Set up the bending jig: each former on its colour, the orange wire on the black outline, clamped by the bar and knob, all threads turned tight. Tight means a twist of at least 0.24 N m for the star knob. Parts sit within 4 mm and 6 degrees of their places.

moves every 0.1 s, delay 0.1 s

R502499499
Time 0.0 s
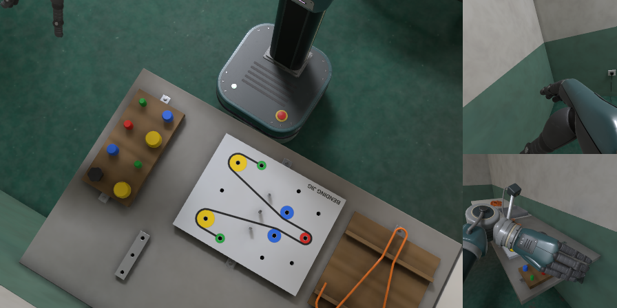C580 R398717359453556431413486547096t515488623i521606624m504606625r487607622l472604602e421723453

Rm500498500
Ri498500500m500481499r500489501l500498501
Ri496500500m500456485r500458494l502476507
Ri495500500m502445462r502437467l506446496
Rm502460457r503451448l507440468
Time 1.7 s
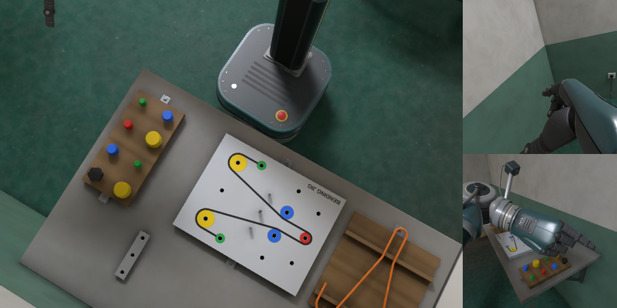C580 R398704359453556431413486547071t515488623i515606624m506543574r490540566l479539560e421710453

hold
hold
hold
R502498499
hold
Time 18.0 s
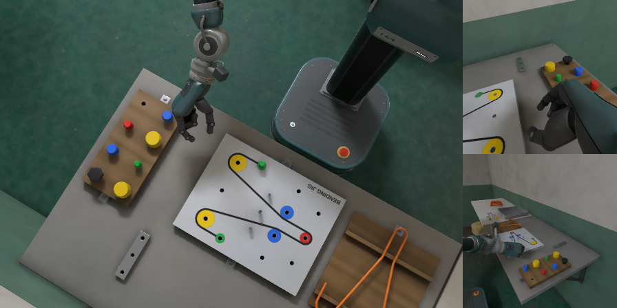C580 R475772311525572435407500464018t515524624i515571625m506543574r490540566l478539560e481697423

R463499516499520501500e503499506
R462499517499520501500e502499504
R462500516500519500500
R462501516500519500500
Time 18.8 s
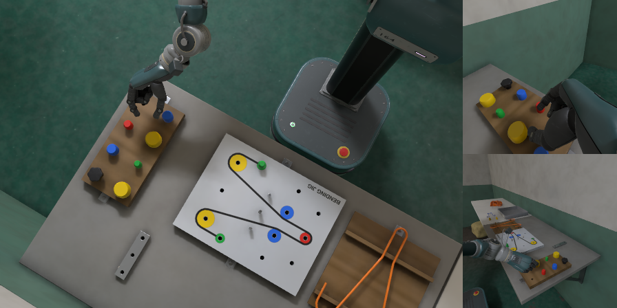C580 R443773323488570430401500517018t515524624i515571625m506543574r490540566l478539560e481698423

R477499510500512501500
R484499507500508501500
hold
R499499501500502500500
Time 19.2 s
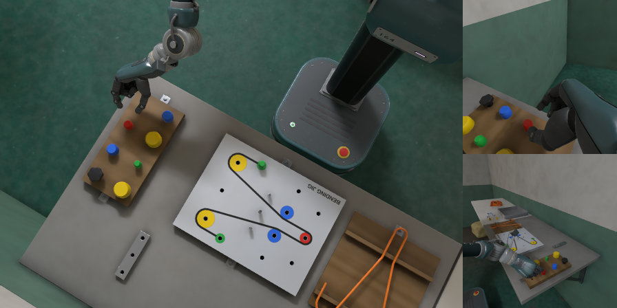C580 R435773326479570432404499529018t515524624i515571625m506543574r490540566l478539560e480698422

hold
hold
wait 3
R502500501
hold
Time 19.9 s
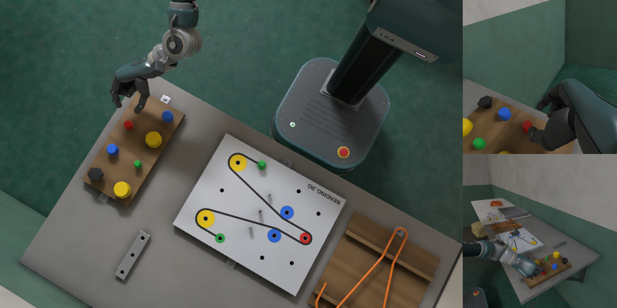C580 R435773326478570432405499530018t515524624i515571625m506543574r490540566l478539560e480698422

hold
hold
R500508494
R498517488
R497523484
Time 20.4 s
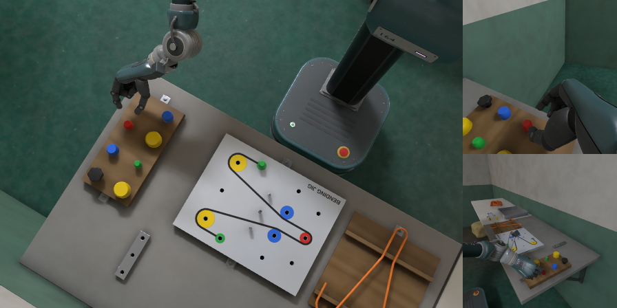C580 R434777324478570432405499530018t515524624i515571625m506543574r490540566l478539560e478700419

R496522485
R497518488
R499513492
R500506497
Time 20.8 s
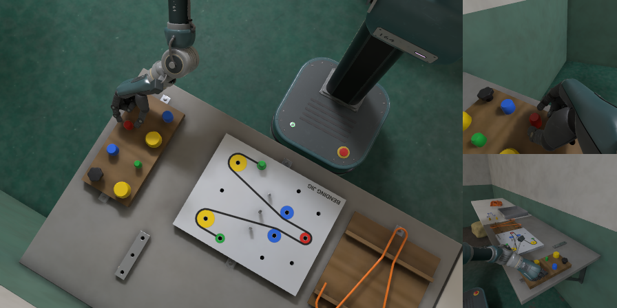C580 R433784319478570432405500530018t515524624i515571625m506543574r490540566l478539560e475705412

R501502499
hold
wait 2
Rt500503500i500496500
hold
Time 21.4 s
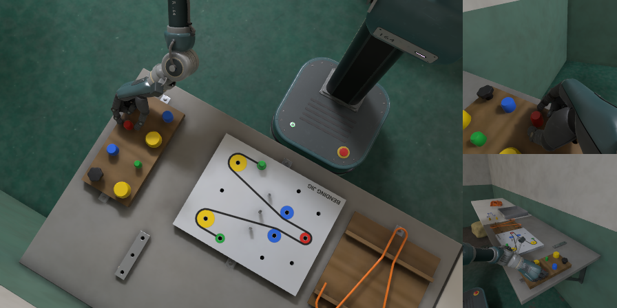C580 R433785319478570432405499530017t515524624i515570625m506543574r490540566l478539560e475706411

Ri500496500
Rt500503500i500496500
Ri500496500
R501499501t499503500i500496500
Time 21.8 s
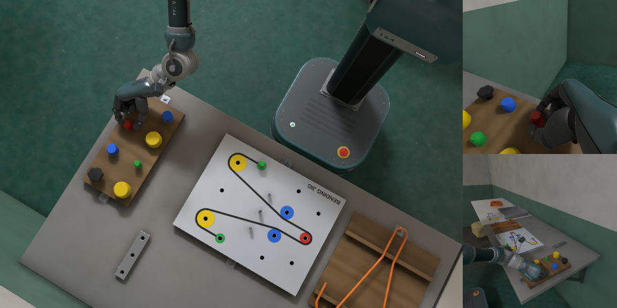C580 R433785319478570432405499530011t515528624i515565625m506543574r490540566l478539560e475706411

Ri500495500
Rt500503501i500501500
Rt500499500i500498499
Rt501503499i501494498m500500499r500500499l501500499
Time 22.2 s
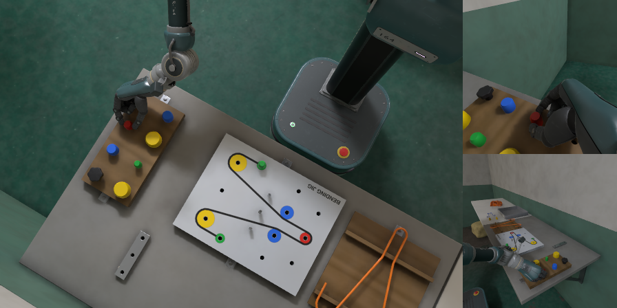C580 R433785319478570432405499530009t515529625i515565625m506543574r490540566l478539560e475706412

Rt501507498i502490498m500500497r500500497l501500497
Ri501491498
Rt501508498m500500497r500500497l501500497
Rm500500497r500500497l501501497
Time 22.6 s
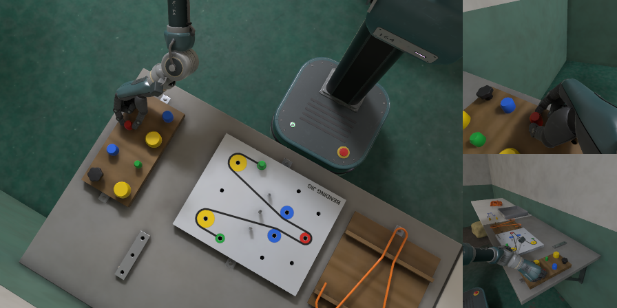C580 R432785319478570432405499530008t515530624i515562625m506544571r490540563l479539557e475706412

Rm500500497
Rm500500497r500500497l500500498
Rm500500497l500500498
Rm500500497r500501497l500500498
R502495500
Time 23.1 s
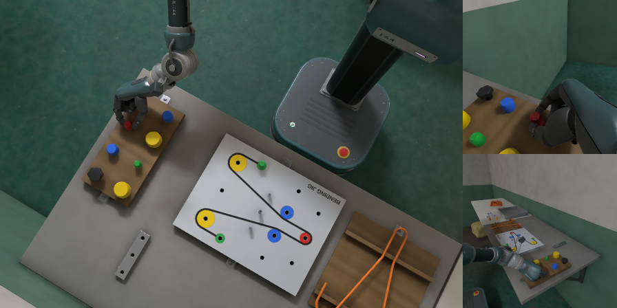C580 R432785319478570432405499530008t515530624i515562625m506544566r490540559l479540553e475706412

R502487500m500500497r500501498l500501499
R504477498
R508468495499499499500
R519470488499497499500m500501499r499501499l500501499
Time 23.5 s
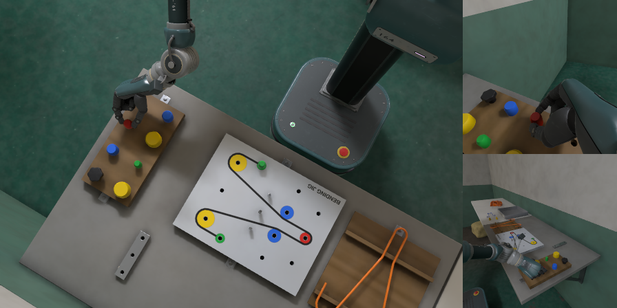C580 R434777318479570432404500529008t515530624i515562625m506544564r490541557l478541552e476703414

R533481479500495500500
R544492471500493500500
R549497468500492500500r500501499
R549498469500491500500e492509479
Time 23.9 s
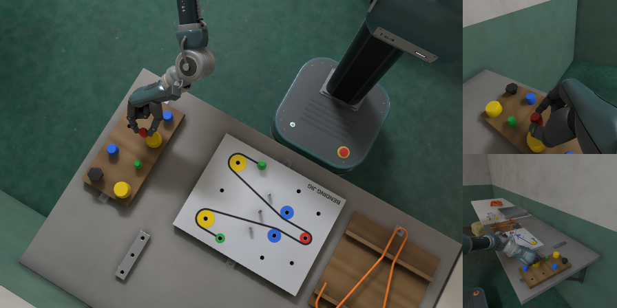C580 R450772308485570431402500521008t515530624i515562625m506545563r490542556l478542551e475705411

R549498469500491500500e492510476
R549497468499492500500e492512472
R550498469499492500500e492512470
R549498469499491500500
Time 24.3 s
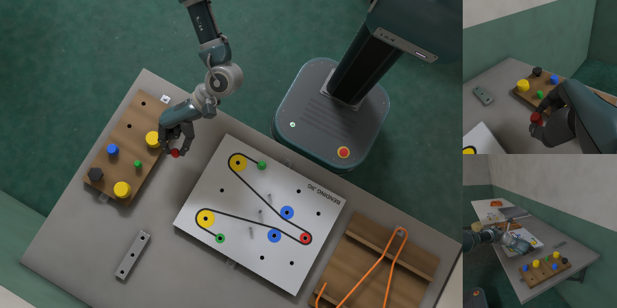C580 R469772296493570429400500510008t515530624i515562625m506545563r490543556l478542551e471709400

R549497469500491500500
R549498469500492500500
R549499469500492500500
R549501469500492500500e501517457
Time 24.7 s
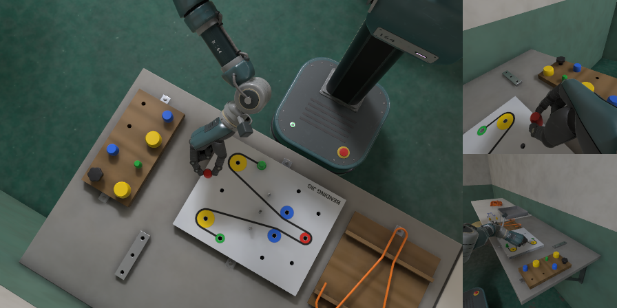C580 R489771284502570429400500498008t515530624i515562625m506545563r490543556l478542551e470716384

R549501469500491500500e504515455
R549501469500491500500e507515454
R549502469500492500500
R549502469499492500500e515525459
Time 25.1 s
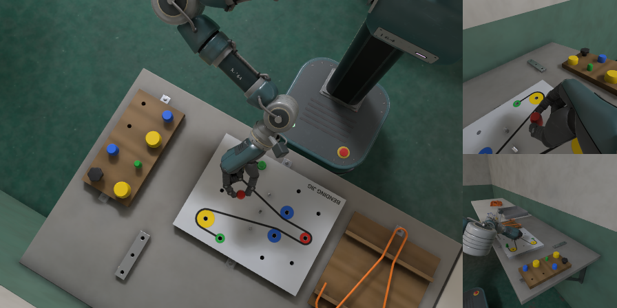C580 R509772271510570430401500486008t515530624i515562625m506545563r490543556l478542551e472723365

R549502469499492500500
R549502470500492500500
R549501470500491500500e520513458
R547501471500492500500e520509461
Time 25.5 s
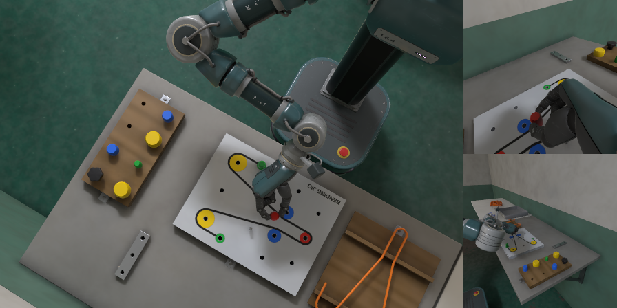C580 R529773259518570431403500475008t515530624i515562625m506545563r490543556l478542551e480732349

R543501473500493500500e520507465
R535505478500494500500e519508473
R526511485500496500500e515509482
R516515491e511509490
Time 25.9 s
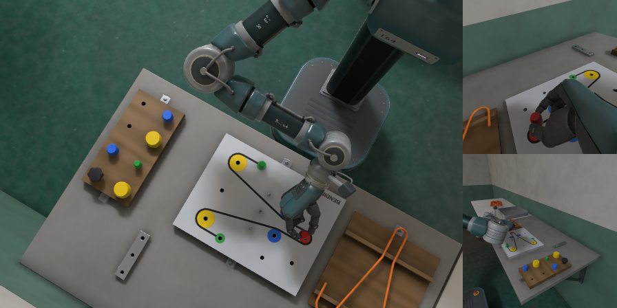C580 R543775250523570433406500467008t515530624i515562625m506545563r490543556l478542551e488735337

R508515497499499500500e506508497
R503512500
hold
hold
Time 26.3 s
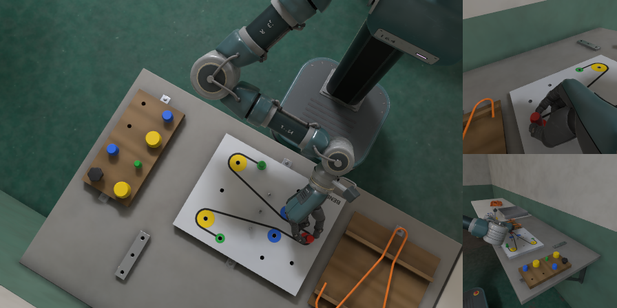C580 R545780249524570433406500466008t515530624i515562625m506545563r490543556l478542551e490738336

hold
R500500501
R498501501e500504505
R497503501e500508508
R498505501e502510508
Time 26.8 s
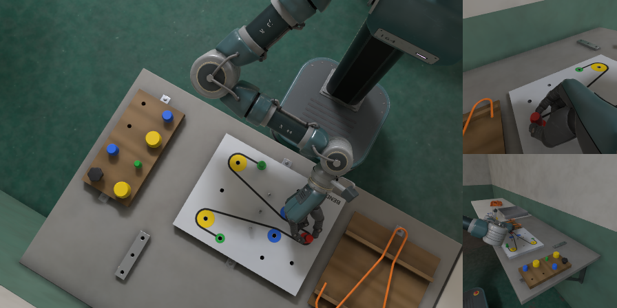C580 R544780249524570433406500466008t515530624i515562625m506545563r490543556l478542551e490739338

R500506501e502508505
R501506501e502505503
R501506500
R501506500
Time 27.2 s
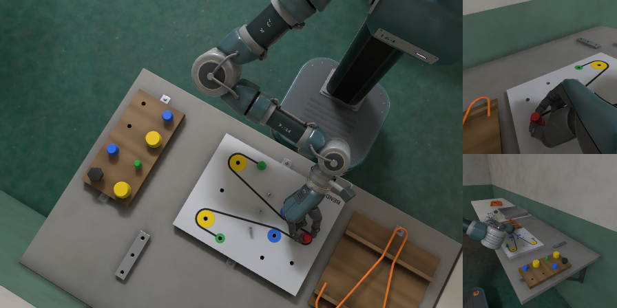C580 R544783249524570433406500466008t515530624i515562625m506545563r490543556l478542551e491742339

R501506501
R502506501
R502505501
hold
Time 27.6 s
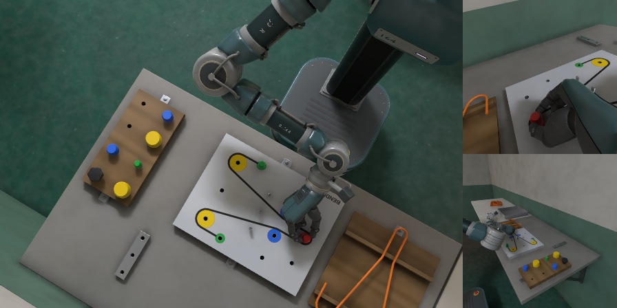C580 R544785249524570432406500466008t516530624i515562625m506545563r490543556l478542551e491743340

R501502501501500500500
R501499500500500500500
R501499500
hold
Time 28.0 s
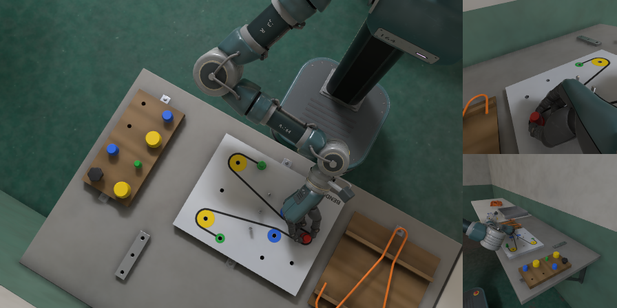C580 R544785249524569432406500466008t516530624i515562625m506545563r490543556l478542551e491743340

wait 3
R501500501501500500500t500505499i501496499
Rt500501500i500499500
Rt500499500i500501500
Rt500498500i500501500
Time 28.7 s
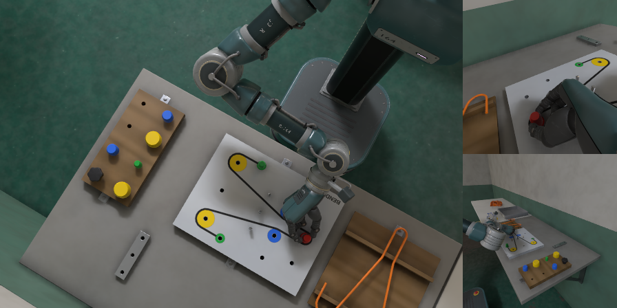C580 R544785249524570433406500466010t516529624i515563626m506545563r490543556l478542551e491743340

Rt500498500i500502500
Rt500497500i500503500
Rt500497500i500505500m500500501r500500501l500500501
Rm500498504r500500503l500499504
Rm500498507r500499503l500499503
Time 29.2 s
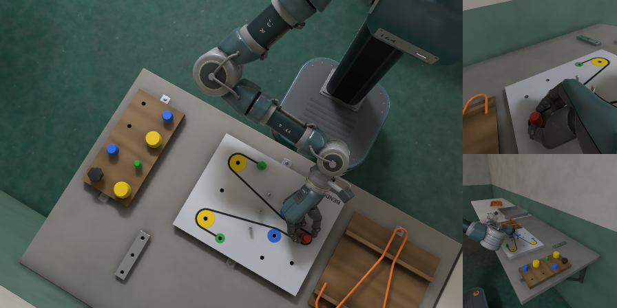C580 R544785249524570433406500466016t516525624i515568626m506545564r490542557l478542551e491743340

Rm500499507r500498507l501498505
Rm500500506l500500503
Rm500501504r500500504l500500503
R501496501t499500500m500500502r500500502
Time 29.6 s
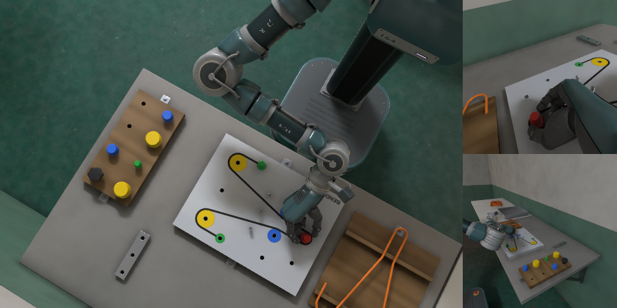C580 R544785249524570433406500466016t516525624i515569626m506543572r490540564l478540557e491743340

R499488504m500501502r500500502l501500501
R494479509l501500501
R485473516500501501500
R474474521500502500500l500499501e477481523
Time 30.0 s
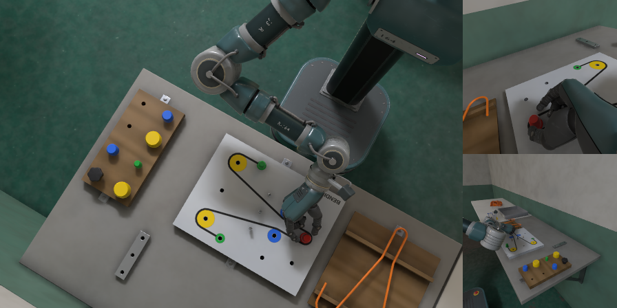C580 R542779251524570433406500466017t515525624i515569626m507544574r490541566l479540558e487740343

R461483525500503500500e473479534
R451491526500504500500e473480544
R447496527500505500500l501500501e476481549
R447496527500505500500e480479549
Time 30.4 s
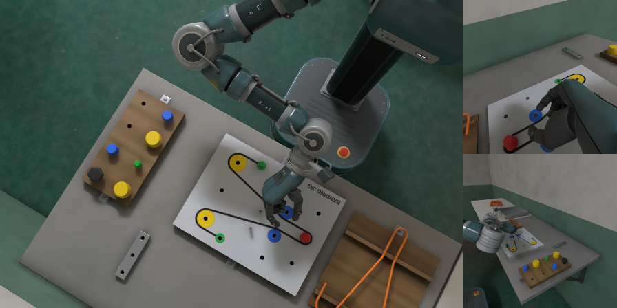C580 R525773261521570432404500471017t515525624i515569626m507544574r490541566l478539559e477732359

R448496527500505501500e483477549
R447496527500505501500e487477549
R447496527500505500500e491476548
R447497527500505500500e494476547
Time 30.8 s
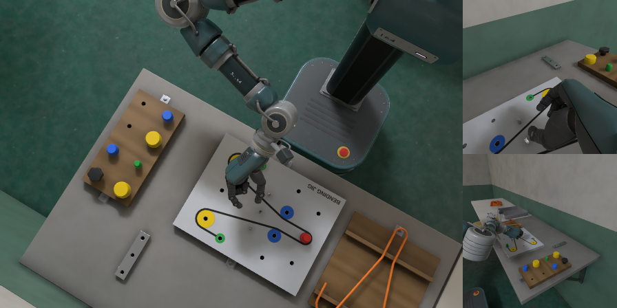C580 R503772272516570431403500478017t515525624i515569626m507544574r490541566l479539560e471723378

R447497527500505500500e498477544
R447499527500505501500e500478541
R447500527500505501500
R448500527500505500500
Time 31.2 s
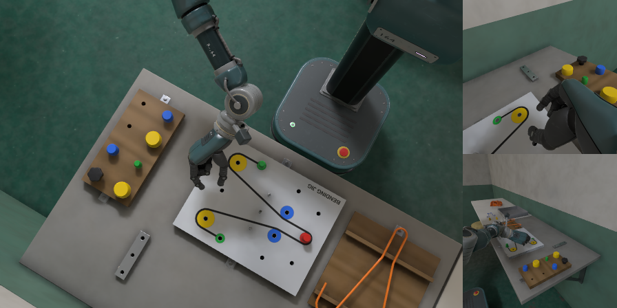C580 R481772282511570430401500484017t515525624i515569626m507544574r490541566l479539560e471714395

R447501527500505500500
R448501527500505500500
R450500526500505501500
R454500524500505501500
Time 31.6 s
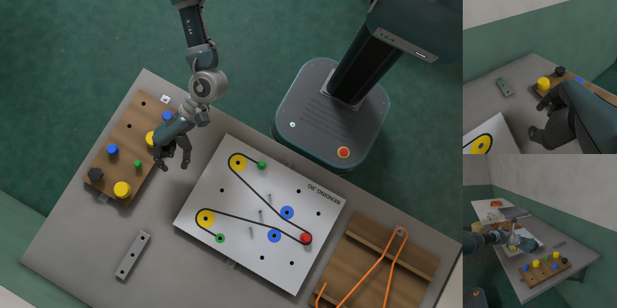C580 R456773293506570429400500492017t515525624i515569626m507544574r490541566l479539560e473708406

R460500521500504500500
R466500518500503500500
R474499514500503501500
R483499510
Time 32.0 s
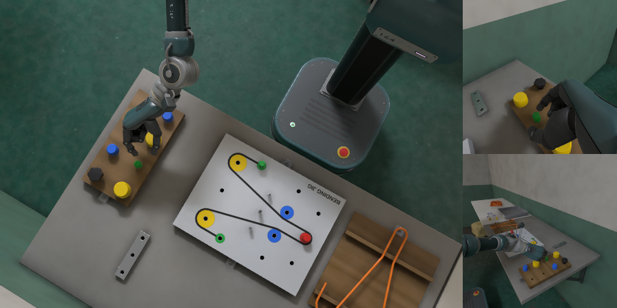C580 R442773300503570429400500496017t515525624i515569626m507544574r490541566l479539560e475705411

R492499505
hold
hold
hold
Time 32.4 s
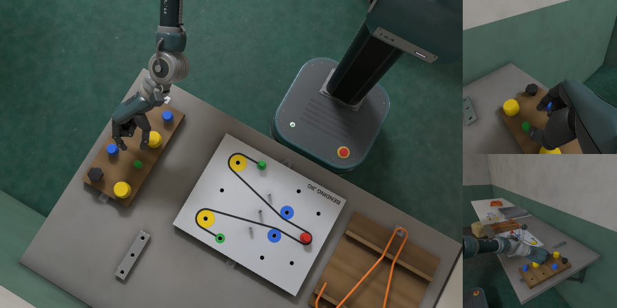C580 R439773302501570429400499497017t515525624i515569626m507544574r490541566l479539560e475705411

R502509493
R503518487499500499500
R503525483
R502523484e494513478
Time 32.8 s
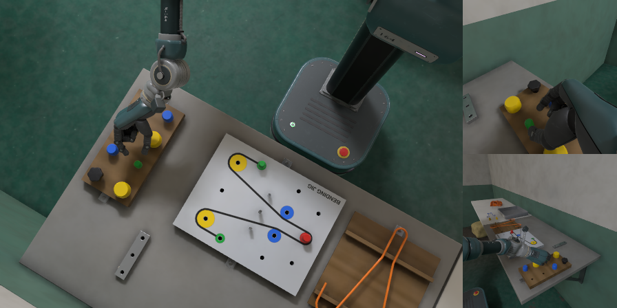C580 R439780296502569428400501497017t515525624i515569626m507544574r490541566l479539560e473709406

R502519487
R502512491
R502507496
hold
